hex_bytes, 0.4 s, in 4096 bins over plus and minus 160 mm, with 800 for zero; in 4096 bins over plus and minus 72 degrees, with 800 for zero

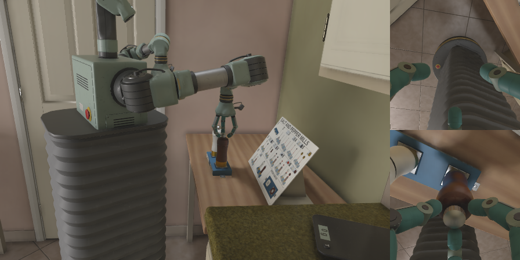R 147 417 1175, 0 100 0, 1 0 -100, 36, tips 0 -26 146, 22 13 146, -22 13 147. L -153 279 1319, 0 100 0, 100 0 0, 65, tips 0 40 146, 35 -20 146, -35 -20 146. Base. Camera 605, 1 33 95, 100 -4 0

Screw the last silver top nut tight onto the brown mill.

800800800800800800D278008438017B97DC8018447DF8018008008008008008008A3800800800800800800800800800800800800
